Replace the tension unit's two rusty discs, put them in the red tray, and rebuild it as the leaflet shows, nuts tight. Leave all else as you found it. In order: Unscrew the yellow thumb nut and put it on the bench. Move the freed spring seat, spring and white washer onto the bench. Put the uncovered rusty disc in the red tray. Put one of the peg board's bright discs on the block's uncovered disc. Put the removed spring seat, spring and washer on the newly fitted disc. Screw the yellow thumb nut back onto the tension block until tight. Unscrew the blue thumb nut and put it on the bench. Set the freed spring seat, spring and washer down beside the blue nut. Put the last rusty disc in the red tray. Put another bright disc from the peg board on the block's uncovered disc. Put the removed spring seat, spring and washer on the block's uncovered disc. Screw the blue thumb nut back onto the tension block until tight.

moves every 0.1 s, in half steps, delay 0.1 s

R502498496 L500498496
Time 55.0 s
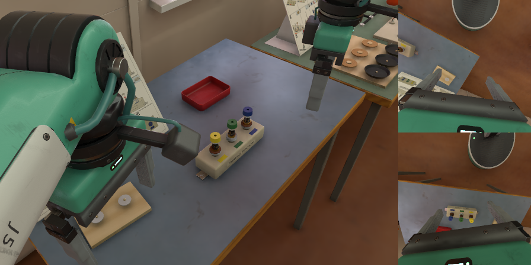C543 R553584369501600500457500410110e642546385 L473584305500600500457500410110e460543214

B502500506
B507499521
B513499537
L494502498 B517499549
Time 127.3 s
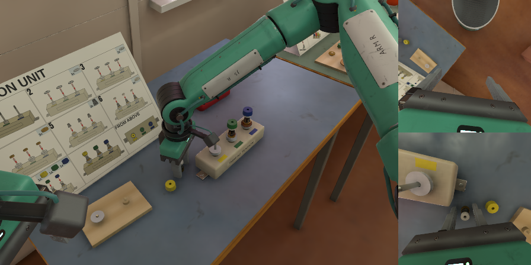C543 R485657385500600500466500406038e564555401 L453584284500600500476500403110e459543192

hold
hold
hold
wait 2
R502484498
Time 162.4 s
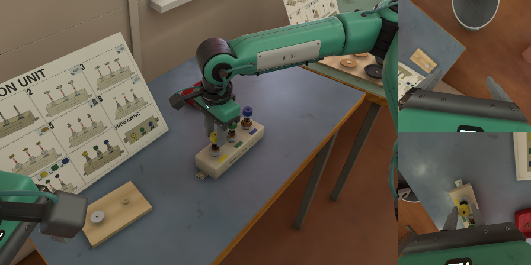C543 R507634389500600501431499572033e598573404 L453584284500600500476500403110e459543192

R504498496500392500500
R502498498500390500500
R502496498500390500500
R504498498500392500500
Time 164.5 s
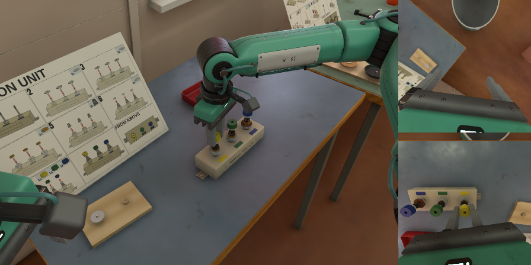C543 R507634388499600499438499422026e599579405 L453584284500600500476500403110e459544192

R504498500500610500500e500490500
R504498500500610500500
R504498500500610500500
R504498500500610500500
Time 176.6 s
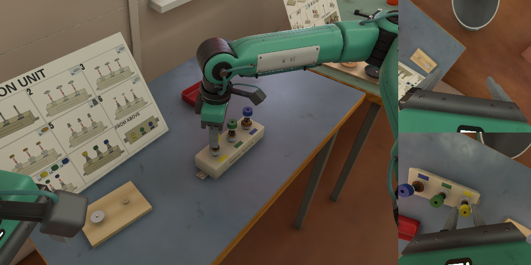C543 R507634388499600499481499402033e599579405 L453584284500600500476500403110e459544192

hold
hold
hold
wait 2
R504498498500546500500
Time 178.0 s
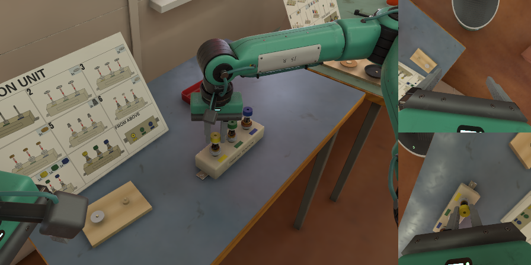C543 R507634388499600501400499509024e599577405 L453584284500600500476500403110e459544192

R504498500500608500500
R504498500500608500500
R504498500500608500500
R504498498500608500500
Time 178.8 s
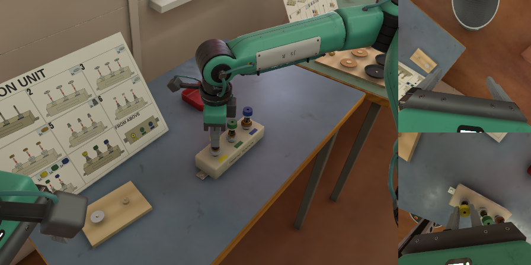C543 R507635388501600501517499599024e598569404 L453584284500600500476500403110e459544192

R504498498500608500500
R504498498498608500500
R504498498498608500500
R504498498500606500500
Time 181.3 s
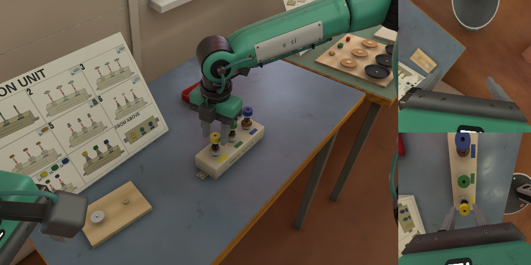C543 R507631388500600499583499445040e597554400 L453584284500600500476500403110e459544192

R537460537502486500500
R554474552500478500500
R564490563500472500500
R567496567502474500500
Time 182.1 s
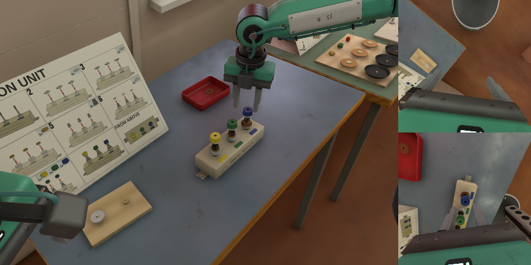C543 R528629411500600498594499467040e616548392 L453584284500600500476500403110e459544192

R508528505502500500500
R502518496
R502506496
hold
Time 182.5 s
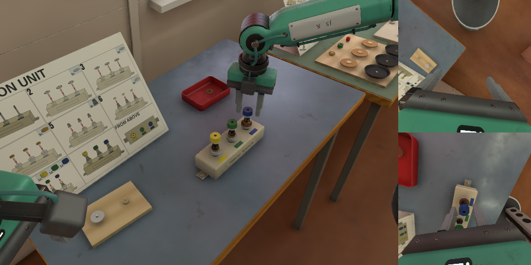C543 R529633412500600499594500467040e616548392 L453584284500600500476500403110e459544192

hold
R502498498500500500475
hold
hold
hold
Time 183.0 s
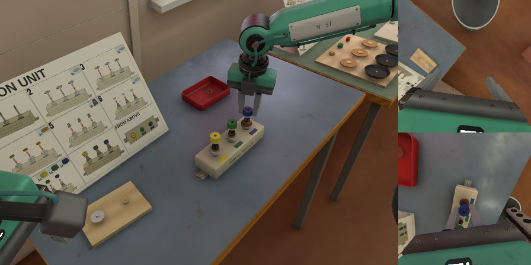C543 R529633412500600499594500467024e615549392 L453584284500600500476500403110e459544192

hold
hold
R504498496500454498500
R504498496500408498500
R504498496500390498500
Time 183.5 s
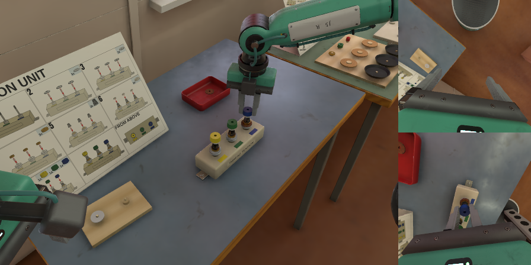C543 R529633412500600499598500480024e616549392 L453584284500600500476500403110e459544192

R504498496502388498500
R504498496502390498500
R506498496500390498500
R506498496500390498500
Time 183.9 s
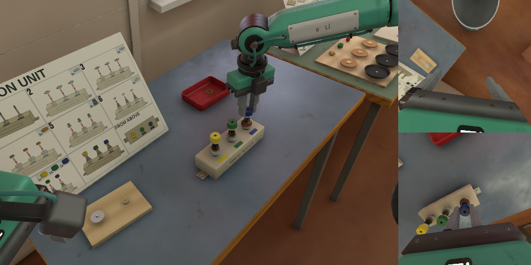C543 R528633412500600500581500559024e617553394 L453584284500600500476500403110e459544192

R506498496502390498500
R508498497502390498500
R508498497502388498500
R508498497502390498500
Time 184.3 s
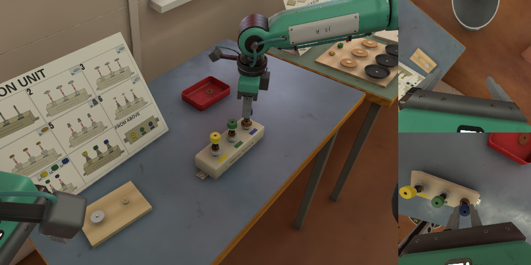C543 R528633412500600500511500599024e618556394 L453584284500600500476500403110e459544192

R508498499502390498500
R508498499502390498500e502520506
R508498499502388498500
R508498499502390498500
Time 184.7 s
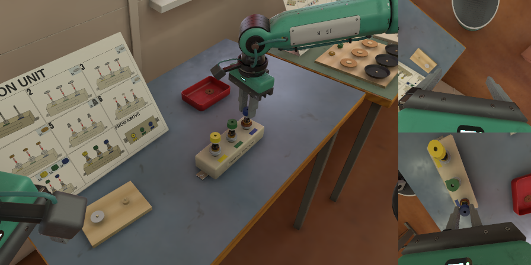C543 R528633411499600500433500575024e619559395 L453584284500600500476500403110e459544192

R508498501504392498500
R508498501504390498500
R508498501502390498500
R506498500502390498500
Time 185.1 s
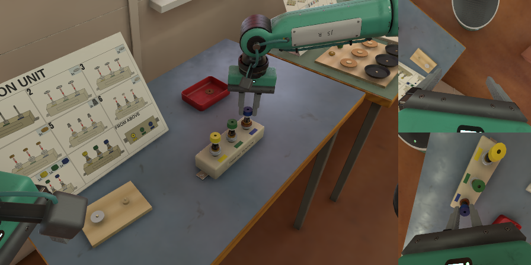C543 R529633411499600500400499500024e620560395 L453584284500600500476500403110e459544192

R506498500502390500500
R506498500502390500500
R506498500502398498510e500516504
R506498500502436498500
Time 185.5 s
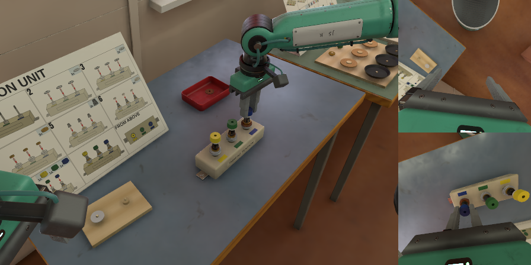C543 R529633411499600500432499426024e620561395 L453584284500600500476500403110e459544192

R502498498502478500500
hold
R500496496500508500500
R500496498500546500500
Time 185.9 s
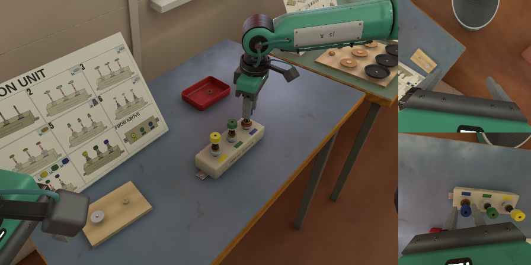C543 R530633412499600500455500411034e621563395 L453584284500600500476500403110e459544192

R502498498500588500500
R502498498500606500500
R502498498500608500500
R500496498500610502500
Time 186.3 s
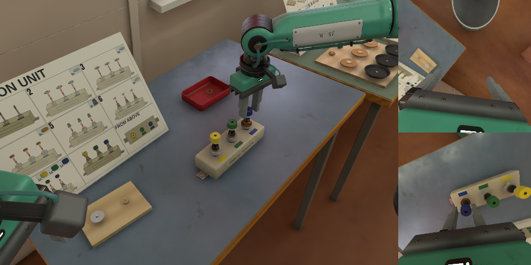C543 R529633412500600500415500447034e620561395 L453584284500600500476500403110e459544192

R502498498500610502500e496500502
R502498498500608500500
R502498498500608500500
R502498498500610500500
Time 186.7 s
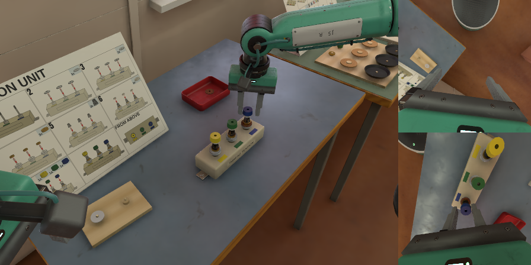C543 R529633412500600501404500528034e619560395 L453584284500600500476500403110e459544192

R500496498500608500500
R500496496500608500500
R502498496500610502500
R502498498502610502500e496496500
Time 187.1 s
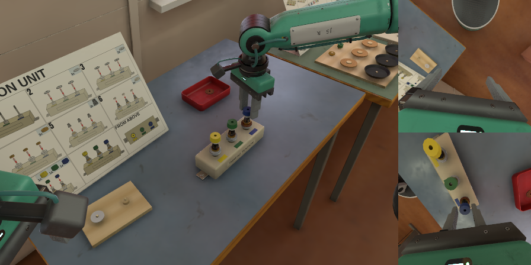C543 R529633412501600500465500594034e618556394 L453584284500600500476500403110e459544192

R502496498502610500500
R500496498500608500500
R500498498500608500500
R500498496500610500500
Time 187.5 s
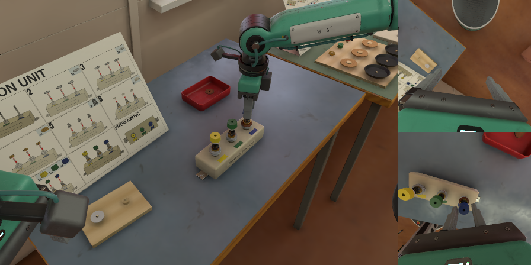C543 R529633412501600500537500593034e617555394 L453584284500600500476500403110e459544192

R502498498500610502500
R502496498500608502500e494490500
R502496496500608500500
R500498498500610500500
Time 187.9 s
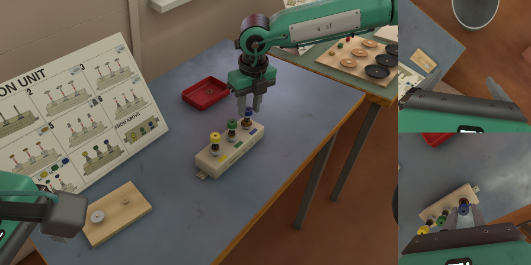C543 R529633412500600499597500525034e616551393 L453584284500600500476500403110e459544192

R500498498500610500500
R500496498500608500500
R502498498500608500500
R502498498500610500500
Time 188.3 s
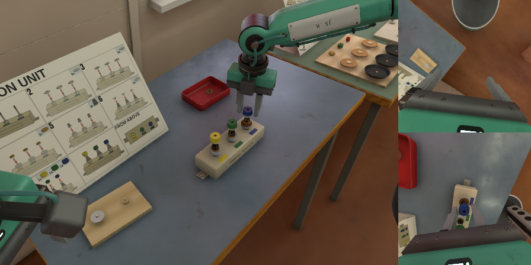C543 R529633412500600499583499444034e614545391 L453584284500600500476500403110e459544192

R500496496500600502500e488484495
R500496498502562502500
R502498498500522500500
hold
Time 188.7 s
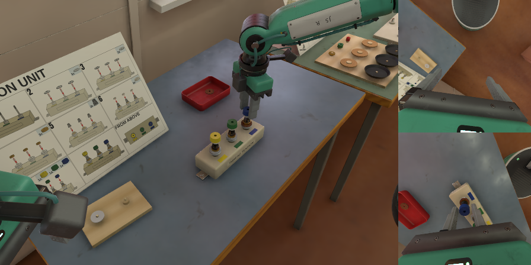C543 R529633412499600500539500408034e613542390 L453584284500600500476500403110e459544192

R502498498500500500481
hold
hold
hold
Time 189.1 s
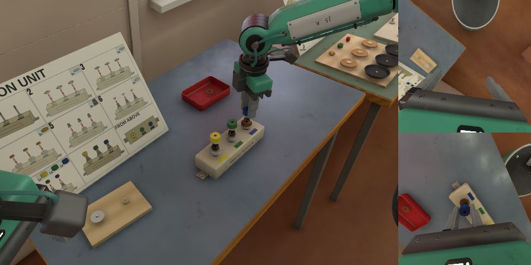C543 R529633412499600499537499407025e613542390 L453584284500600500476500403110e459544192

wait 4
R500496496
R498496496
hold
hold
hold
R500496496500454500500
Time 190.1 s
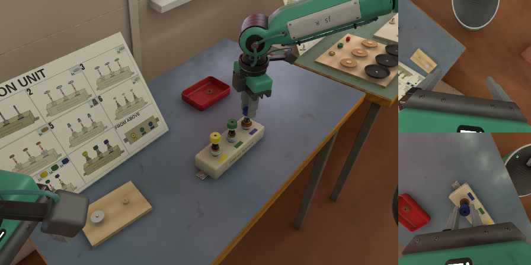C543 R529633412500600499537499407025e612542390 L453584284500600500476500403110e459544192

R500496496500406500500
R500496496500392500500
R500496496500390500500
R500496496500390500500
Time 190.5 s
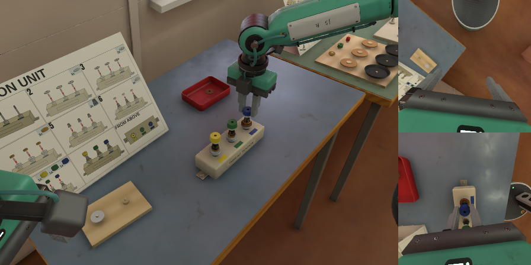C543 R529633412500600499586499449025e614546392 L453584284500600500476500403110e459544192

R502496494500390500500
R502496494500390500500
R502496494500390500500
R504496494500390500500
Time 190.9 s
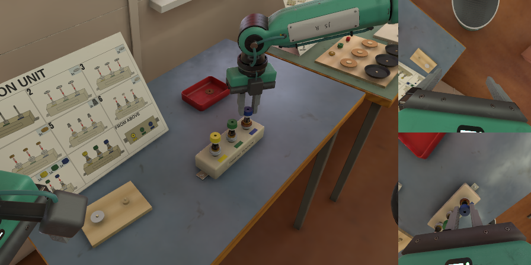C543 R529633412500600499592500540025e616552393 L453584284500600500476500403110e459544192

R504496494500390498500
R504496494500390498500e503526508
R506496496500390498500
R506496496500390498500
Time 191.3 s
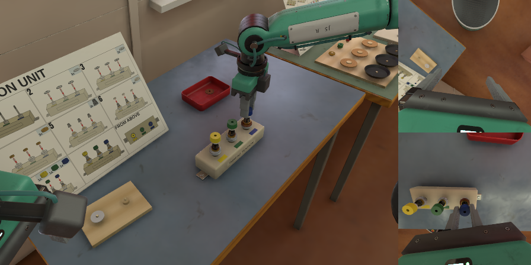C543 R528633412501600500532500595025e617556394 L453584284500600500476500403110e459544192

R506496496502390498500
R506496498502390498500
R506496498502390498500
R506496498502388500500
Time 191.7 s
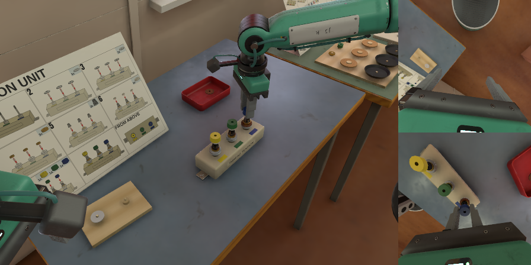C543 R528633412500600500461500592025e618558395 L453584284500600500476500403110e459544192

R506496500502390500500
R506496500502390500500
R506496500502390500500
R506496500504390500500
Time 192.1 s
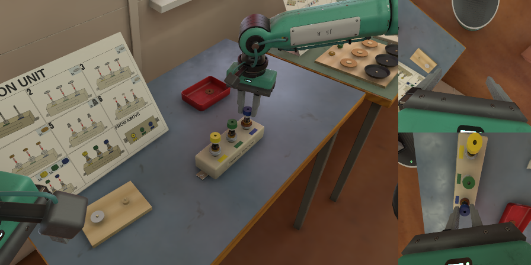C543 R529633411500600500406500533025e619559395 L453584284500600500476500403110e459544192

R504496500504390500500e502516504
R504496502502390500500
R504496502500390500500
R502496500502390500500
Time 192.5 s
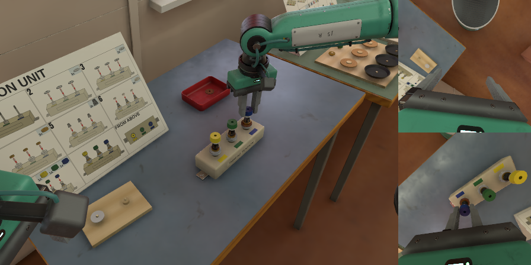C543 R529633411499600500412499452025e620562395 L453584284500600500476500403110e459544192

R502496500502400500510
R502496500502438500508
R502498498500478500500
hold
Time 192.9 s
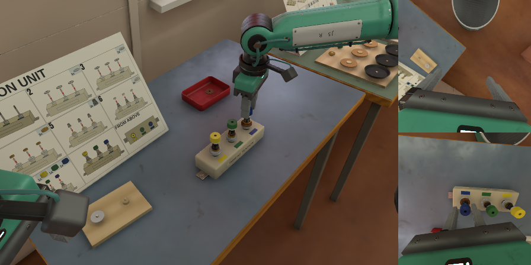C543 R529633412499600500454500411033e620563395 L453584284500600500476500403110e459544192

R502498498500508500500
R502496498502546500500
R502496498502588500500
R500498498500606500500e498500502
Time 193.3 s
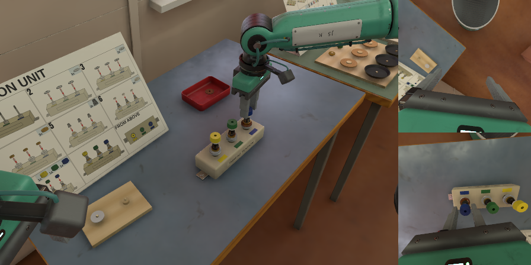C543 R529633412499600501427500432033e620562395 L453584284500600500476500403110e459544192

R500498498500610502500
R502498498500608502500
R502496496500608500500
R502496496500610500500
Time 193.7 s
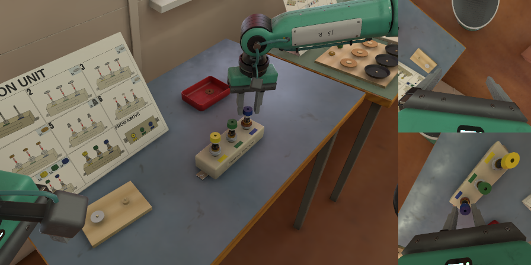C543 R529633412500600501400500498033e620561395 L453584284500600500476500403110e459544192

R502498498500610502500e496500502
R502498498500608502500
R500498498500608500500
R500496498500610500500
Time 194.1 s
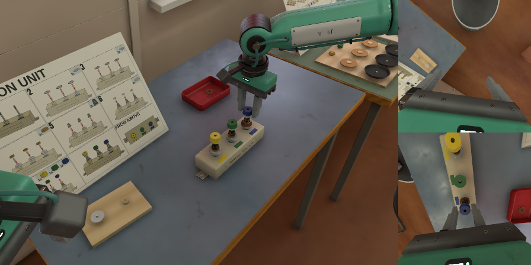C543 R529633412500600501432500573033e619559395 L453584284500600500476500403110e459544192

R502498496500610502500
R502496498500608502500
R502498498500608500500
R502498498500610500500e494496502
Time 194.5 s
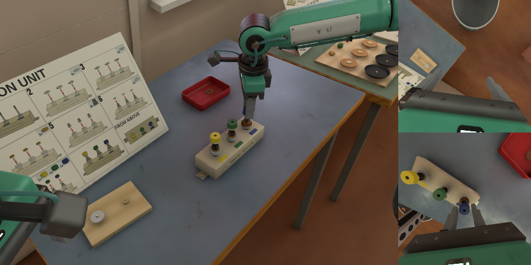C543 R529633412501600500509500600033e618556394 L453584284500600500476500403110e459544192

R502498496500608500500
R500496496500608500500
R500496498500608500500
R502498498500608500500
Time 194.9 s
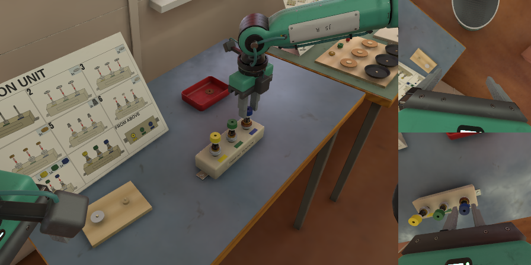C543 R529633412501600499580500560033e617554394 L453584284500600500476500403110e459544192

R502498498500610502500
R502496498502610502500e496486496
R500496498500608500500
R500498496500608500500
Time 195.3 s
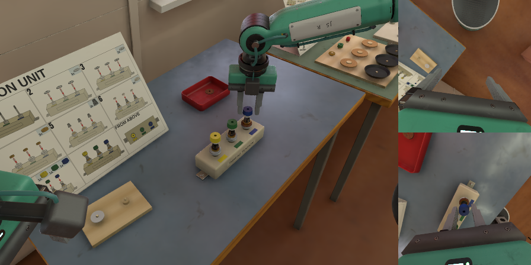C543 R529633412500600499598500481033e616550392 L453584284500600500476500403110e459544192

R500498498500610500500
R502496498500610500500
R502496498500600502500
R502498498500562500500
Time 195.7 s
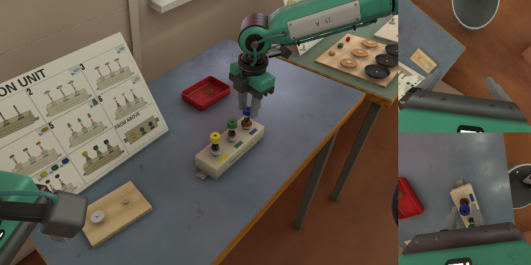C543 R529633412500600499552500415033e613544391 L453584284500600500476500403110e459544192

R502498496500522500500
hold
R502498498500500500481
hold
